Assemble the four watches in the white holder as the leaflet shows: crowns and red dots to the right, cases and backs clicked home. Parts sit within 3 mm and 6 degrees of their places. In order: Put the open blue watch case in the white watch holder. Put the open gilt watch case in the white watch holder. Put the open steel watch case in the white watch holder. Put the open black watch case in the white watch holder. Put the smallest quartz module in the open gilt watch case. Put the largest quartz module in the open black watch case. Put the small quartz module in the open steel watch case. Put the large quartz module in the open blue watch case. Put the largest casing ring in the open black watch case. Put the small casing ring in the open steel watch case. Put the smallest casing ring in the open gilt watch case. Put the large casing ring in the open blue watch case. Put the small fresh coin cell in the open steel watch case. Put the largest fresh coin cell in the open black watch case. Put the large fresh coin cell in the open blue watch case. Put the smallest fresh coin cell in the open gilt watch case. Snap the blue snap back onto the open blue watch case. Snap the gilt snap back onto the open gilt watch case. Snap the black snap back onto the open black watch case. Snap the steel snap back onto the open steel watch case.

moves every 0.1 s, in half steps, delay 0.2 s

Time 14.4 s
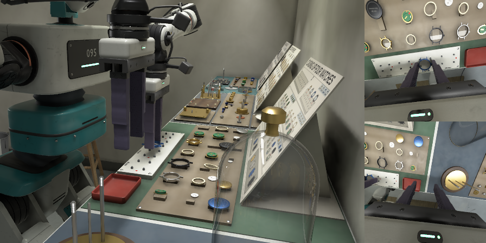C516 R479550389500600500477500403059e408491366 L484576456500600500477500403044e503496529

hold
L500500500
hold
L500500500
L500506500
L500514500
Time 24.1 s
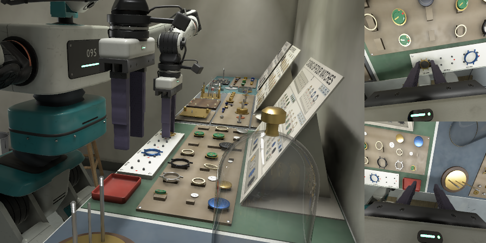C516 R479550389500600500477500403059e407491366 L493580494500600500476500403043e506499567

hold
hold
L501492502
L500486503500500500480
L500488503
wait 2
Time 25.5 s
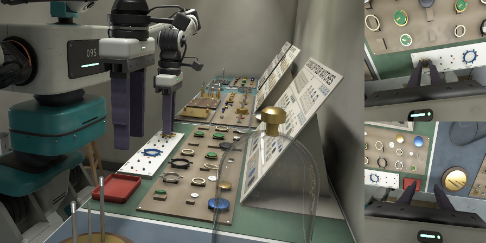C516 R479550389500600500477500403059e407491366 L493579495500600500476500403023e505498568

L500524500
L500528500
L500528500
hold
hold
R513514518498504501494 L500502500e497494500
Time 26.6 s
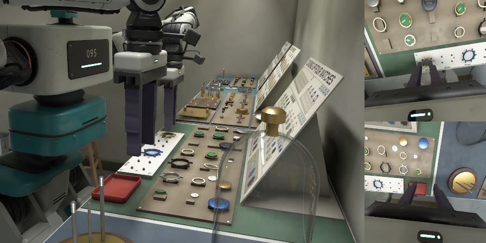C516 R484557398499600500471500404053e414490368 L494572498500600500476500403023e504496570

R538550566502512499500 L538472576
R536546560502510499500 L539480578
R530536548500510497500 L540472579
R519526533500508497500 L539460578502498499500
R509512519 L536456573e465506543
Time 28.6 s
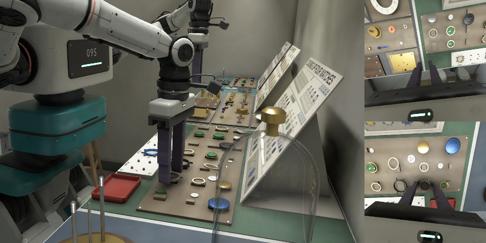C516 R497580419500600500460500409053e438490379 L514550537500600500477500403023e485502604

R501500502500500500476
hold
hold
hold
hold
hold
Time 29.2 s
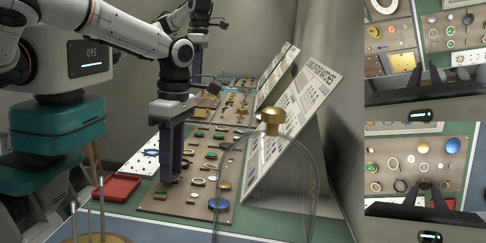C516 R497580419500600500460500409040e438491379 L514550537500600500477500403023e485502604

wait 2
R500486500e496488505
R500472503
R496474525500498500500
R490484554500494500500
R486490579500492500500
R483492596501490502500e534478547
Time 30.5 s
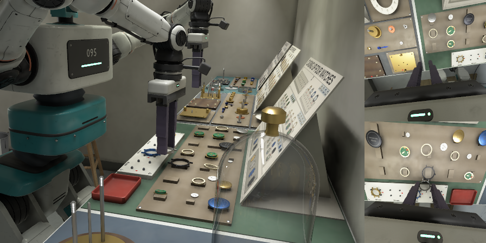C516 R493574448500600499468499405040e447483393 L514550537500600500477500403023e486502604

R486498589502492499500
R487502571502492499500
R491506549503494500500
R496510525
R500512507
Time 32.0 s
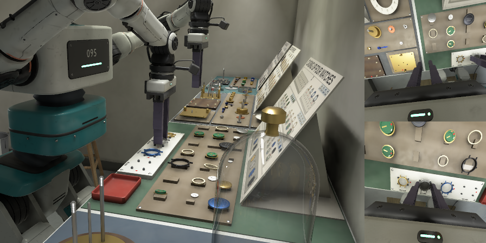C516 R488579476500600500478500402040e459483413 L514550537500600500477500403023e485502604

hold
R500500500500500500510
R500500500500500500507
hold
hold
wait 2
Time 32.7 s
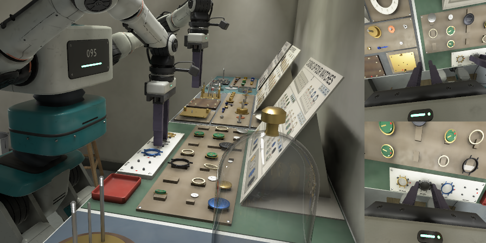C516 R488580476500600500478500402048e459483413 L514550537500600500477500403023e485502604

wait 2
R501490502
R502484503500500500480
hold
R498498501
hold
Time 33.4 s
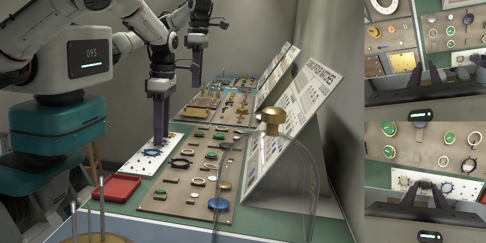C516 R488578476500600500478500402047e459483413 L514550537500600500477500403023e485502604

hold
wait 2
R502508499e500496507
R500514500e503498508
R500510500e502502503
Re501502502
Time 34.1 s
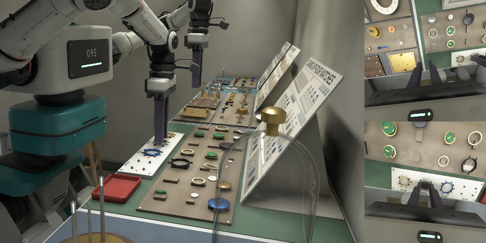C516 R488579476500600500478500402027e458482413 L514550537500600500477500403023e485502604

hold
hold
R500512500
R500518500
R500524500
R499528498
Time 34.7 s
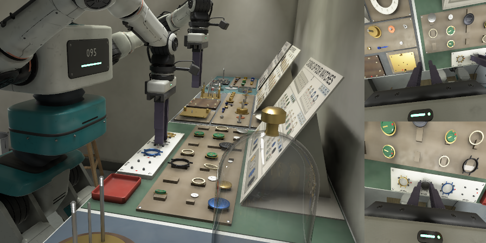C516 R488579476500600500478500402027e459482414 L514550537501600500477500403023e485502604

R499528498
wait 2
R499502498
R501478494498500501534
R509468479500502500500
R517472458502506499500
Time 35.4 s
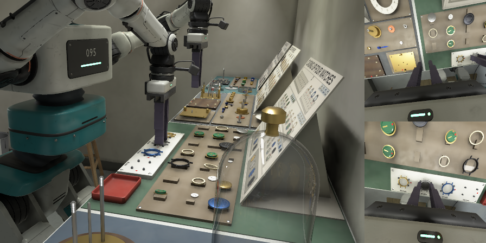C516 R488580476500600500478500402027e459483414 L514550537500600500477500403023e485502604

R525484435500508500500
R531490420500508500500
R533494416500508500500e477506448
R532498415500508500500e477506455
R531500420500508500500
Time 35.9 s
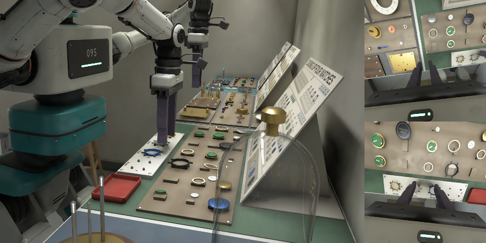C516 R493574463500600500473500404061e454483403 L514550537500600500477500403023e485502604

R527502428498508501500
R520502443497506500500
R516500461499504498500
R509500479
R502500493
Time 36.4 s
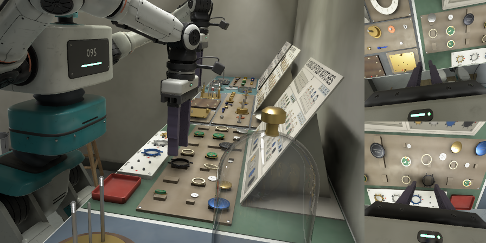C516 R501574442499600500467500406061e449486392 L514550537500600500477500403023e485502604

hold
hold
hold
R500520500
R498538501
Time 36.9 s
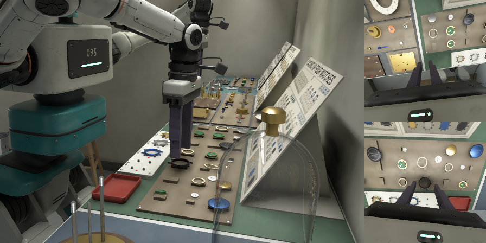C516 R502573439500600500466500406061e448486391 L514550537500600500477500403023e485502604

R498536501
R500522500500502500500
R500510500
hold
hold
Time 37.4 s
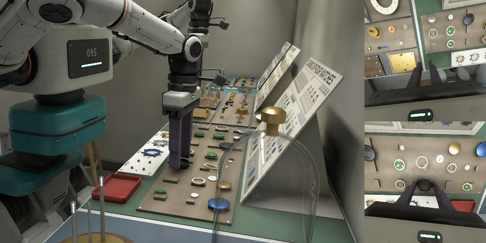C516 R502580440500600500465500406061e450489391 L514550537500600500477500403023e485502604

R500500500500500500476
hold
hold
hold
hold
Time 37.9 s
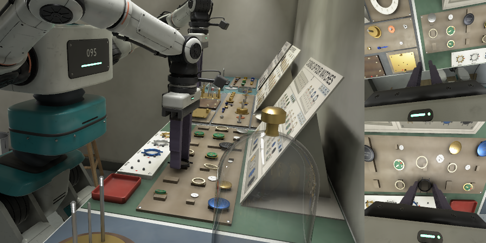C516 R502581440500600500465500406049e450489391 L514550537500600500477500403023e485502604

hold
R500486500e495488504
R494472499
R472474496500496500500
R446484490500490500500
R423488486500488500500
R412492485500488503500e446486463
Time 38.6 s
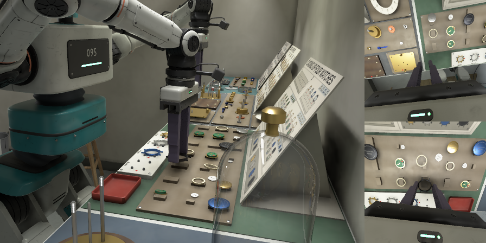C516 R499576439500600500466500406048e447486390 L514550537500600500477500403023e485502604

R426498487500490503500e454490471
R449504490500492503500e470498480
R472510496
R492514499
R500510500
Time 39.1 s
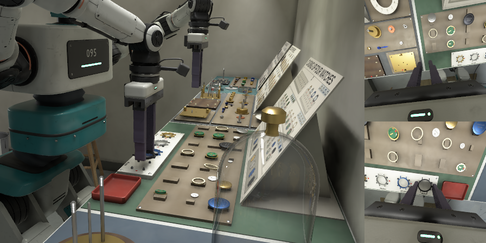C516 R480575436500600500476500403048e435484381 L514550537500600500477500403023e485502604

hold
hold
R500508500
R500516500
R500516500
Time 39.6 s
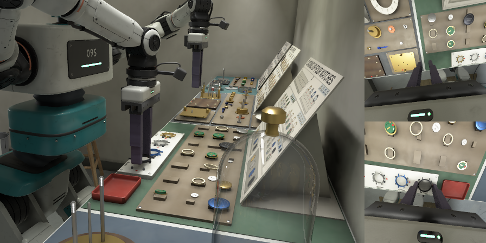C516 R479577436499600500476500403048e435484381 L514550537500600500477500403023e485502604

R500510500
hold
hold
R502500499
hold
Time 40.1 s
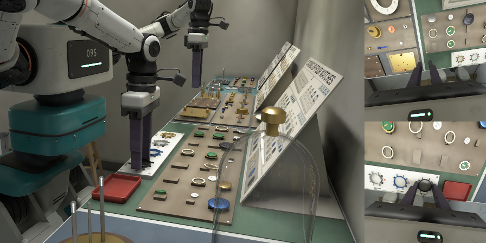C516 R479580436499600500476500403048e436486381 L514550537500600500477500403023e485502604

R502500499500500500510
R502500499499500498507
hold
hold
hold
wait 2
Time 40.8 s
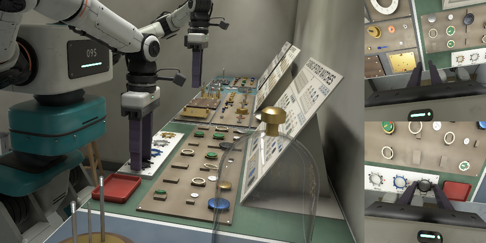C516 R479580436500600499476499403055e436485381 L514550537500600500477500403023e485502604

hold
R500490503
R500484503500500500480
R500490503
hold
hold
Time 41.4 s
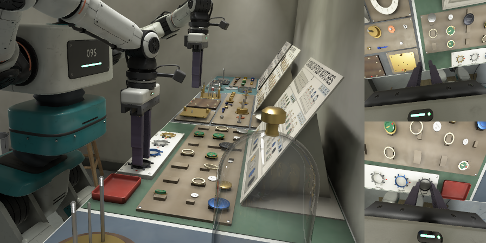C516 R479578436500600499476499403035e436485381 L514550537500600500477500403023e485502604

hold
R500506500
R500512500
R500516500
R500518500
R500524500
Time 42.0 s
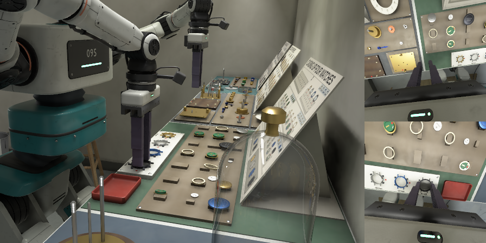C516 R479579436500600499476499403035e436485381 L514550537500600500477500403023e485502604

R500528500
Re507504502
R499528498501500502500
hold
hold
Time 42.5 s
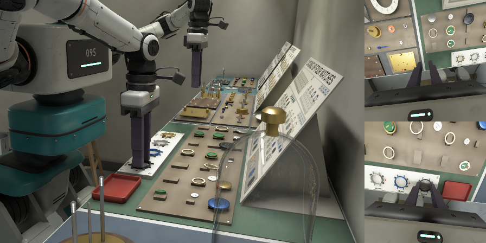C516 R479580436501600500476500403035e436485381 L514550537501600500477500403023e485502604

R500502500
R499478498
R504470492497510500500
R507476485494522499500
R511488477493530500500e498482511
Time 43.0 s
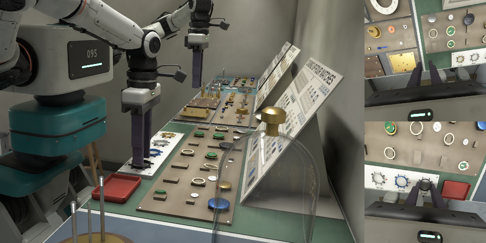C516 R479577436500600500475500403035e435485381 L515550537500600500477500403023e485502604

R515492469491532501500e499482513
R515496469491532501500
R513498471490534500500
R514500468490534497500
R515500469490534497500e506502501
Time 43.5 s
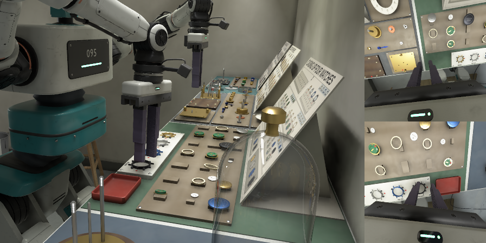C516 R482574429498600492449492415035e435481383 L514550537500600500477500403023e485502604

R515500469492534499500e509512496
R515500469490532497500e507506500
R515500469490532497500e506500505
R515500469489532495500e507506502
R515500469489532495500e508512497
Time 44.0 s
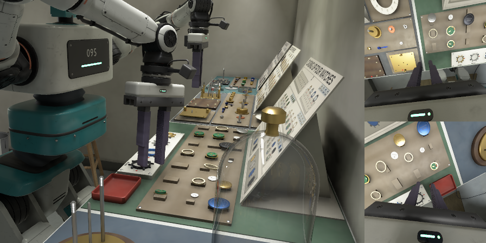C516 R486574420496599485424487437035e436482383 L514550537500600500477500403023e485502604

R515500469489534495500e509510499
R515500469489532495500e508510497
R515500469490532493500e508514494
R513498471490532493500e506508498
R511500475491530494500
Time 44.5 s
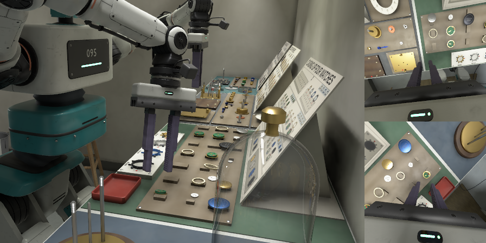C516 R490574412494597476407486465035e438484383 L514550537500600500477500403023e485502604

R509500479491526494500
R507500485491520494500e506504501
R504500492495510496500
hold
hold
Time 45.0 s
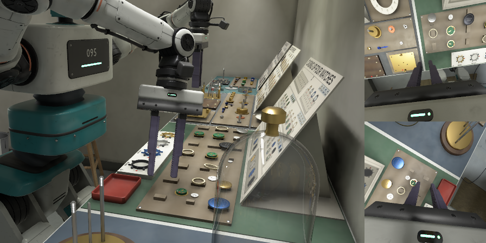C516 R493574406493595470401489490035e440486384 L514550537500600500477500403023e485502604

R500500500500500500500
hold
R508500501508492501500
R516500501518482501500
R522502499523478501500
R527502500523474498500
R528502502523474498500
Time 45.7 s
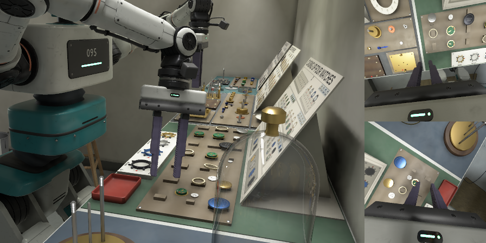C516 R494574406494597476402490483035e439488381 L514550537500600500477500403023e485502604

R527502500522476499500
R521502502520478498500
R514500502515482497500
R507500500508490497500
hold
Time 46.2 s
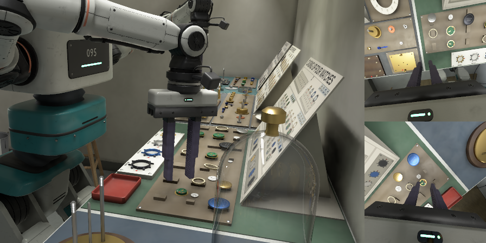C516 R502574406499600496409497459035e436494375 L514550537500600500477500403023e485502604

R500500500
hold
R500504500
R501522502
R502540503
R501538502
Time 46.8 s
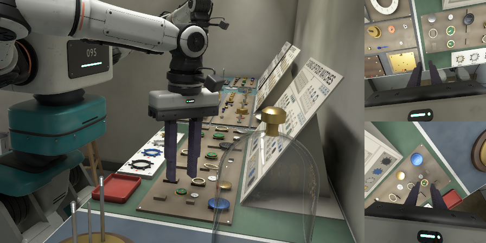C516 R502575406500600500411500455035e435496374 L514550537500600500477500403023e485502604

R501524502
hold
R500504500
R500500500500500500475
R500500500
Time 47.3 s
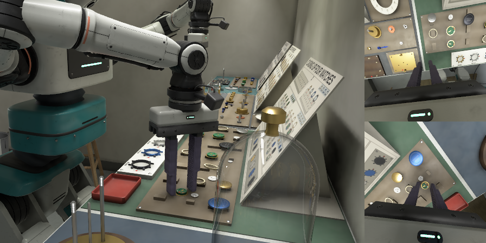C516 R503582406500600500411500455035e437499374 L514550537500600500477500403023e485502604

hold
hold
hold
hold
hold
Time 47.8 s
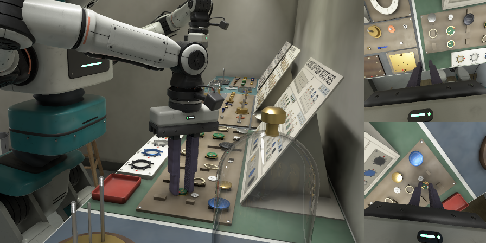C516 R503582406500600500411500455021e437499374 L514550537500600500477500403023e485502604

hold
R500480500
R500462503e495480506
R496466525500496500500e501478512
R493482552501494502500e516484518
R490490579501492502500e523482525
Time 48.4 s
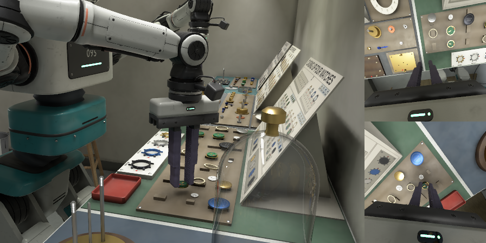C516 R503577407500600500411500455021e436497374 L514550537500600500477500403023e485502604

R489492594500490500500
R487494601500490500500
R487498601502490499500
R486500599503490500500
R486500599501490502500e539486553
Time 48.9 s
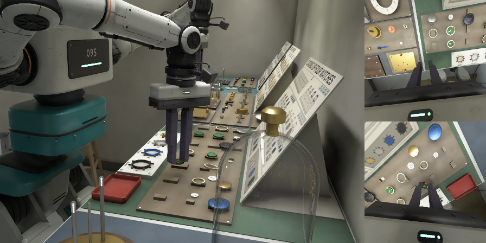C516 R500575431500600499415499447021e443492382 L514550537500600500477500403023e485502604

R487500601500490500500e539484561
R487500601502490499500e537488562
R487500601502490499500
R489500600503490500500
R489500600503490500500
